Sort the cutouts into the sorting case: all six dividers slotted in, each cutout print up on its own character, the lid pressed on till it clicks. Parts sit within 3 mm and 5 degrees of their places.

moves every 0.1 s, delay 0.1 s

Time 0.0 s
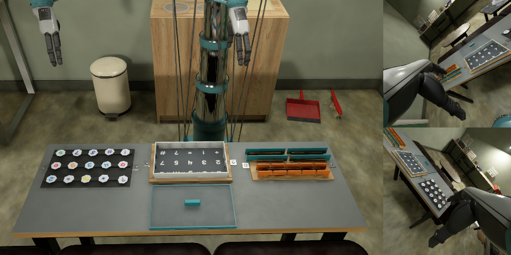C541 R393632492500600500528500404096t515488623i521606624m504606625e428571567 L534631494500600500472500596096t515512623i521394624m504394625e579586571

hold
B501497494
B504490480
B508481462
B511474448
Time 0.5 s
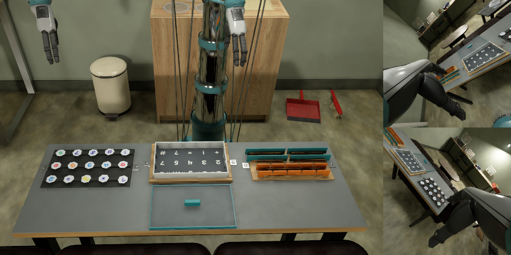C541 R388632495500600500524500403096t515488623i521606624m504606625e426571568 L529631492500600500476500597096t515512623i521394624m504394625e578586568

B512471441
B511472443
B509477453
B506485470
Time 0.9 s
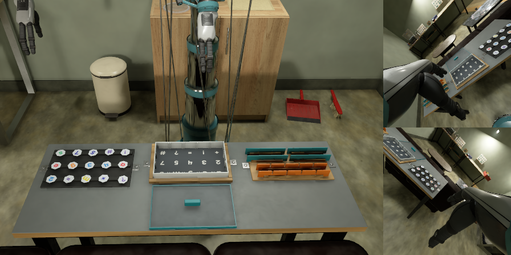C541 R367632511500600500507500400096t515488623i521606624m504606625e418571576 L505632484500600500493500600096t515512623i521394624m504394625e567586551

B502495488
hold
hold
hold
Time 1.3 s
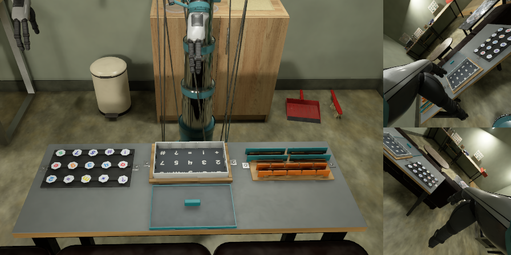C541 R363632515500600500504500400096t515488623i521606624m504606625e416571580 L501631483500600500496500600096t515512623i521394624m504394625e563586546

hold
hold
hold
hold
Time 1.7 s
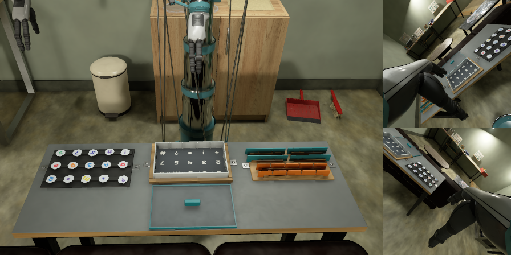C541 R363632515500600500504500400096t515488623i521606624m504606625e416571580 L501631483500600500496500600096t515512623i521394624m504394625e563586546

hold
hold
Ri501500500m501500500
Ri502500500m502500500
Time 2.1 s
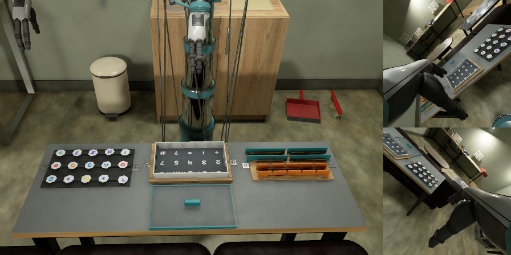C541 R363632515500600500504500400096t515488623i521606624m504606625e416571580 L501631483500600500496500600096t515512623i521394624m504394625e563586546

hold
hold
Ri501500500
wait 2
R503500493500498500500t500503501i500494501m500497500 L506500496t500497501i500503501m500503500
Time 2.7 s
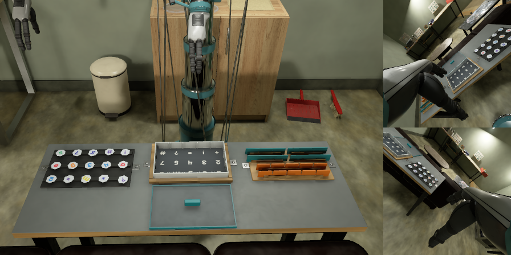C541 R363632515500600500504500400096t515488623i524605624m506606625e416571580 L501631483500600500496500600096t515512623i521394624m504394625e563586546

R506500485500496500500t500508501i500488501m500491500 L512500491t500492501i500508501m500509500
R510499475500493500500t500511501i500486501m500488500 L520500484t500488501i500511501m500512500
R514499468500491500500t500512500i500488500m500488500 L526500479t500488500i500512500m500512500
R518499459500489500500t500511500i500489500m500488500 L533500475t500489500i500511500m500512500
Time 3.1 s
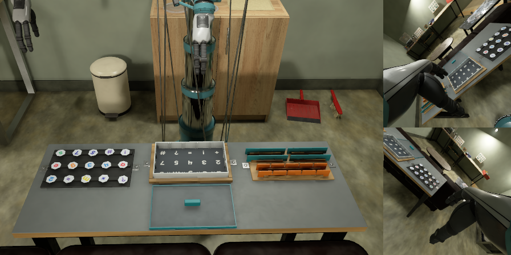C541 R366632509500600500509500400085t515495624i524594626m506598625e414572577 L506631480500600500496500600087t515504625i521403626m504402625e566586545

R520500454500488500500t500512500i500489500m501488500 L538500472t500488500i500511500m500512500
R520499451500487500500t500514500i500489500m501488500 L541500469t500486500i500512500m500512500
R521499450500486500500t500512500i500489500m500488500 L542500468t500488500i500511500m500512500e529493483
R521499450500486500500t500511500i500493500m500488500 L542500468t500489500i500512500m500512500
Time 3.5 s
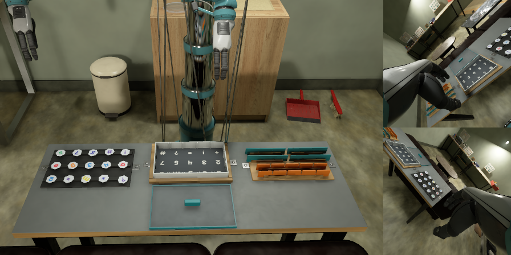C541 R374632491500600500526500404057t515510624i524580626m507583625e410574566 L521631468500600500496500600058t515490624i521417626m504417625e576585540

R521499450499486500500t500509500i500494500m500495500 L542500468t500491500i500512500m500512500
R521499450499486500500t500502500i500496500m500495500 L542500468t500491500i500513500m500512500
R521499450500486500500t500503500m500497500 L542500468t500490500i500512500m500512500
R521499450500487500500i500498499e499497449 L542500468t500490500i500506500m500505500
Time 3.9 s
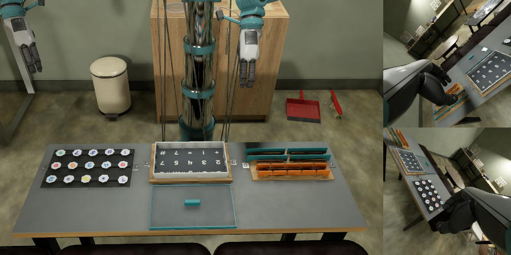C541 R383632470500600500546500411036t515521624i524571626m507574625e405574550 L538631455500600500496500600031t515478625i521432626m504431625e587581534

R521499450500487500500t501511498i500494499m500495499e503495447 L542500469t500499500
R521499451499487500500t500501500i500499500m500499500 L542499469t500493498i500507498m500504499
R519499454499487500500t500499500i500502500 L541500469t500499500i500502500m500503500
R516499461500489500500t499496501 L540500469t500495499i500503499m500502499
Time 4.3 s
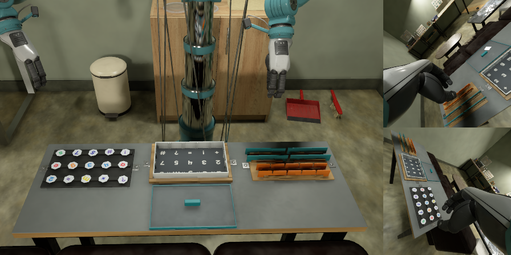C541 R392632449500600500562500422026t516527624i524567625m506569625e406571528 L556632442500600500496500600017t515470624i521439625m504438625e595576527

R513499468500491500500i500502500m500501500 L538499471t501486496i499508497m500504498
R510500477500494500500 L532499476t500501500i500499500m499500500
R507500485499496500500 L526500481t500495499i500503500m500502500
L518500487t499506502i501494502m500498501
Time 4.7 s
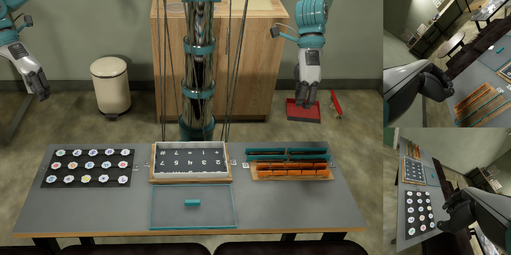C541 R397631435500600500572500431032t515523625i524570625m507570625e408565510 L572631430500600500496500600001t516460622i520446623m504442624e600571520

R501500498 L512499491
R500500500
L502500499t500502501
hold
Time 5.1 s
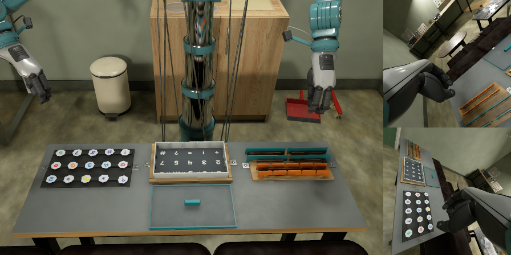C541 R398631433500600500573500432032t515523625i524570625m507570625e409563508 L577631425500600500496500600010t515466624i521440625m504440625e601569517

hold
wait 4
R500499500e499505502 Le504502499
Re499508503
Re498509503 L500499500e504505499
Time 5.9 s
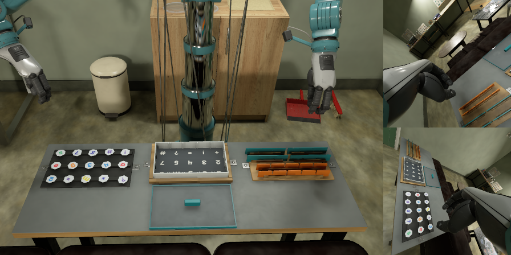C541 R398631433500600500573500432032t515523625i524570625m507570625e408564508 L577631426500600500496500600011t515467624i521440625m504440625e601569517

Re498509503 Le504506500
Re498510503 Le504507500
Re498511503 Le504508500
Re497512503 Le504509499
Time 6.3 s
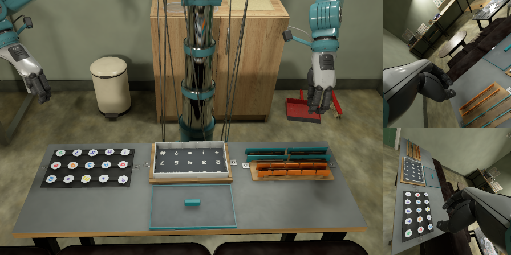C541 R398631433500600500573500432032t515523625i524570625m507570625e408568510 L577631426500600500496500600011t515467624i521440625m504440625e603572517

Re497513503 Le504510499
Re497514503 Le504511499
Re497515503 Le505512499
Re496516503 Le505512499
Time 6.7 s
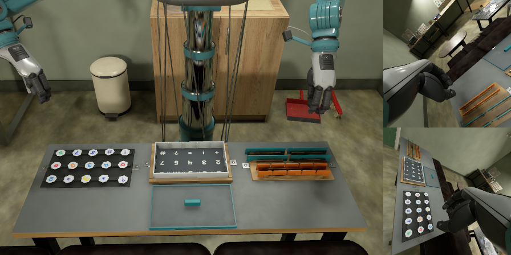C541 R398631433500600500573500432032t515523625i524570625m507570625e407574511 L577631426500600500496500600011t515467624i521440625m504440625e604576517

Re496516503 Le505513498
Re496517502 L500499499e505513498
Re496517501 Le505514497
R500499500e495517501 Le505515497
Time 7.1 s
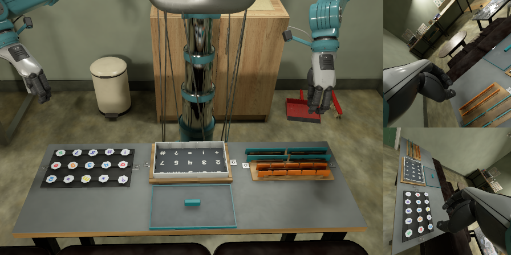C541 R398631433500600500573500432032t515523625i524570625m507570625e405581512 L577631425500600500496500600011t515467624i521440625m504440625e607581517

Re495518501 Le505515497
Re496518500 Le506515497
Re496518499 Le505515497
Re495517498 Le505515496
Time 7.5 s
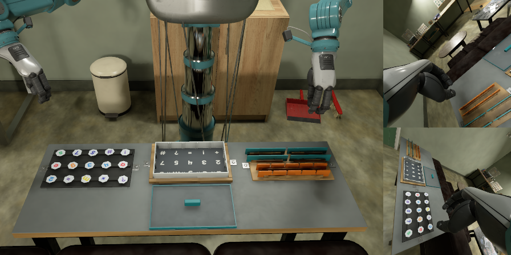C541 R398631433500600500573500432032t515523625i524570625m507570625e403588513 L577631425500600500496500600011t515467624i521440625m504440625e609588515

Re495517498 Le505516496
Re495517498 Le504516495
Re496517497 Le504516495
Re496516496 L500499500e504515494
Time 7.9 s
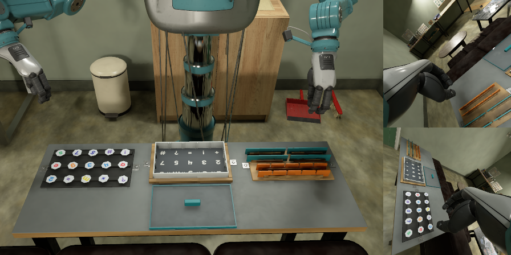C541 R398631433500600500573500432032t515523625i524570625m507570625e401596513 L577631425500600500496500600011t515467624i521440625m504440625e611594514

Re496516496 Le504515494
Re495516496 Le504515494
Re495516496 Le503515493
Re496516495 Le503515493
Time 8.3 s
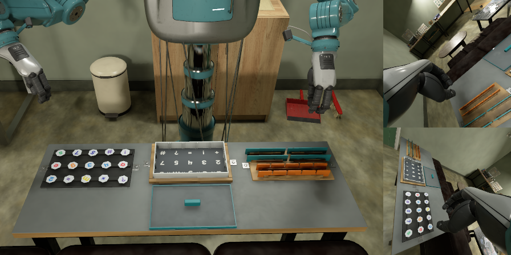C541 R398631433500600500573500432032t515523625i524570625m507570625e400603511 L577631425500600500496500600011t515467624i521440625m504440625e612601511

Re496515494 Le503515493
R500500500e496515494 Le503515492
Re496515494 Le503515492
Re496515494 Le502515491
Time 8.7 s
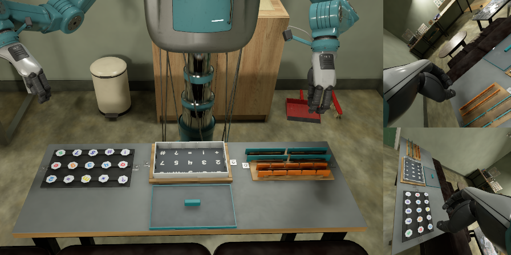C541 R398631433500600500573500432032t515523625i524570625m507570625e398609509 L577631425500600500496500600011t515467624i521440625m504440625e613607508

Re495514493 Le502515491
Re496514493 Le502515491
Re496514493 Le502514491
Re496514492 Le502514490
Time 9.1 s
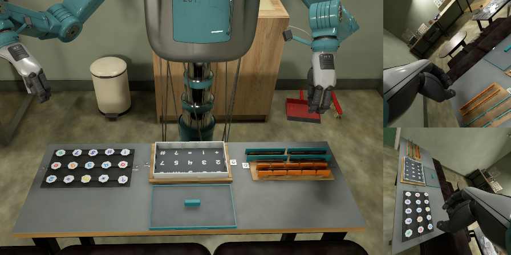C541 R398631433500600500573500432032t515523625i524570625m507570625e396616507 L577631425500600500496500600011t515467624i521440625m504440625e614613505

Re496514492 Le501514489
Re496513492 Le501514489
Re496513492 L500500500e501514489
Re496513491 Le501514489
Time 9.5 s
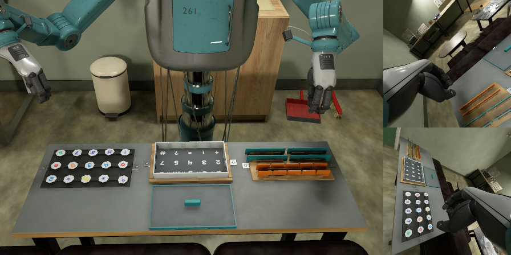C541 R398631433500600499573500432032t515523625i524570625m507570625e394622504 L577631425500600500496500600011t515467624i521440625m504440625e615619500

Re496513491 Le500513488
Re497512490 Le500513488
R500501500e497512490 Le500513488
Re496512490 Le500512487
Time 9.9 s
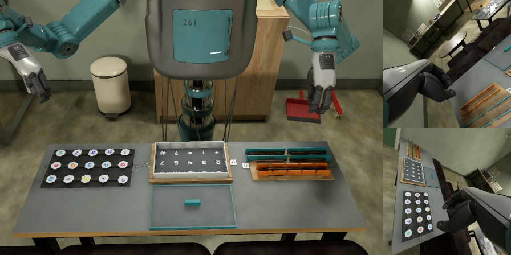C541 R398631433500600500573500432032t515523625i524570625m507570625e393627500 L577631426500600500496500600011t515467624i521440625m504440625e615625495

Re496512490 L500501500e500513487
Re497510490 Le499511488
Re497507493 Le499509489
Re495505495 Le499507491
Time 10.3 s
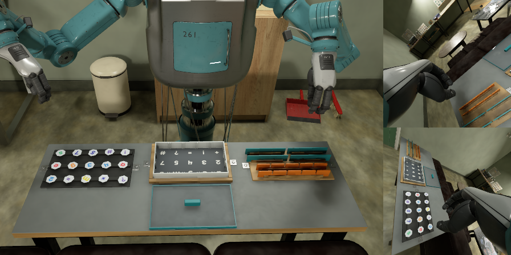C541 R398631433500600500573500432032t515523625i524570625m507570625e392632496 L577631426500600500496500600011t515467624i521440625m504440625e615630490

Re495505497 Le499507491
Re495504497 Le499506492
Re495503498 Le499506493
R500501500e495503498 L500501500e499505493
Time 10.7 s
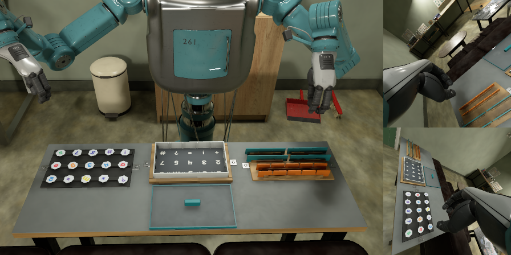C541 R398631433500600500573500432032t515523625i524570625m507570625e390634494 L577631426500600500496500600011t515467624i521440625m504440625e615633487

Re496503498 Le500505494
hold
Re498501499 Le499503497
hold
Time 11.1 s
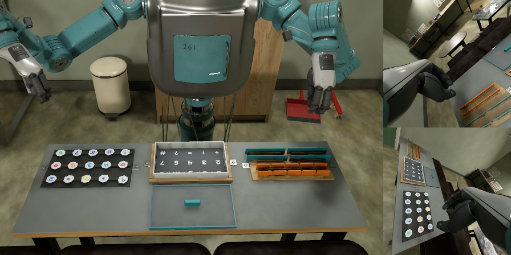C541 R398631433500600500573500432032t515523625i524570625m507570625e388635494 L577631425500600500496500600011t515467624i521440625m504440625e614634484

Re498502499 Le500503497
hold
hold
hold
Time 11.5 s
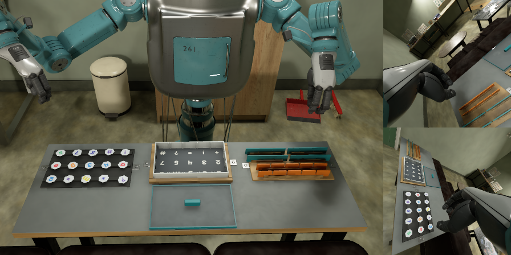C541 R398631433500600500573500432032t515523625i524570625m507570625e387635493 L577631426500600500496500600011t515467624i521440625m504440625e614635483

L500501500
hold
hold
R500508496e497500505 L500508499e506500505
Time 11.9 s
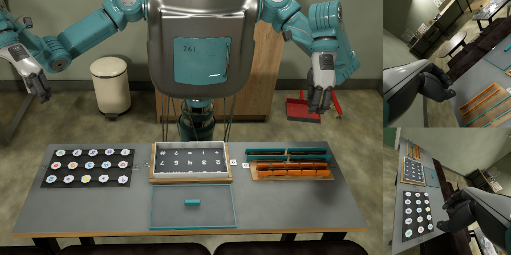C541 R398631433500600500573500432032t515523625i524570625m507570625e387635493 L577631426500600500496500600011t515467624i521440625m504440625e614635483

R500516492e494500510 L500517498e512500511
R500526488e493501513 L500528497e516502517
R500533485e493501513 L500536497e514507519
R501539482e497504509 L500545496e509516520
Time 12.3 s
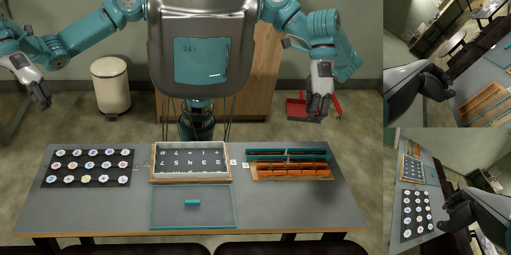C541 R398637430500600500573500432032t515523625i524570625m507570625e385635497 L577638425500600500496500600011t515467624i521440625m504440625e618635487

R500541480500500500500e503509502 L500552495e505521520
R500539482 L500556494
R500533485 L500555494
R501523489 L500551495e495523517
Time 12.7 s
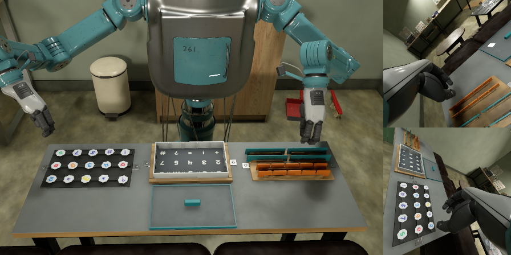C541 R398654423500600500573500432032t515523625i524570625m507570625e386639498 L577659423500600500496500600011t515467624i521440625m504440625e621643495

R501515493 L500545496e494521514
R500507497 L500536497
L500527497
L500514498
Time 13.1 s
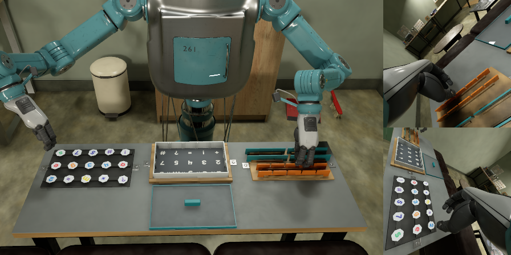C541 R398661420500600500573500432032t515523625i524570625m507570625e388641497 L577677421500600500496500600011t515467624i521440625m504440625e619651501

R500500500 L500505500
hold
hold
hold
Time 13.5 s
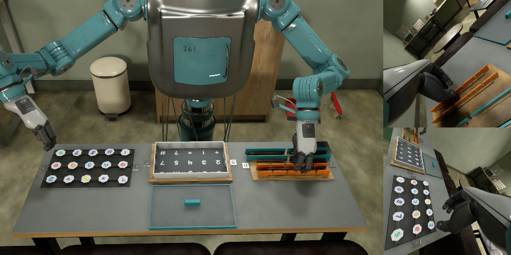C541 R398661419500600500573500432032t515523625i524570625m507570625e388641497 L577681420500600500496500600011t515467624i521440625m504440625e619652502

L500505500
L500510500
L499515500
L500516501
L500514501
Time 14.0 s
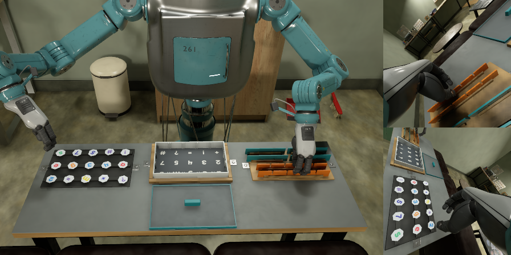C541 R398661419500600500573500432032t515523625i524570625m507570625e388641497 L577685420500600500496500600011t515467624i521440625m504440625e618653503

L500509500
hold
L500502500
hold
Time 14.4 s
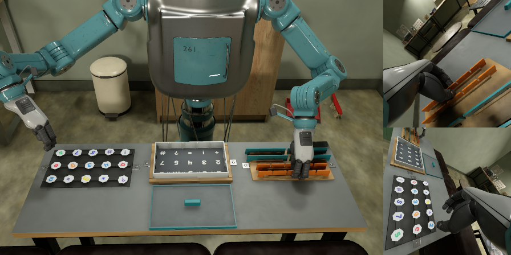C541 R398661419500600500573500432032t515523625i524570625m507570625e388641497 L577689421500600500496500600011t515467624i521440625m504440625e618655504

hold
hold
Lt502489498i500508497m500505500
hold
Lt502489497i499508497m500505500
